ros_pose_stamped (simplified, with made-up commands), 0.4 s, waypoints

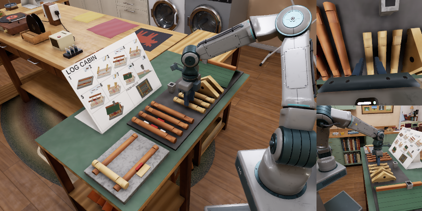R 326 -371 47, 0 0 -100, -63 -77 0, 33. Camera 457 456 721, 1 -77 -64, -100 4 -6
pose: {position: {x: 0.3257, y: -0.3709, z: 0.0474}, orientation: {x: -0.942, y: 0.337, z: -0.002, w: 0.000}}
gripper: {position: 0.0330}

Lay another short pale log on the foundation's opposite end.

pose: {position: {x: 0.3259, y: -0.3706, z: 0.0269}, orientation: {x: -0.942, y: 0.336, z: -0.003, w: 0.000}}
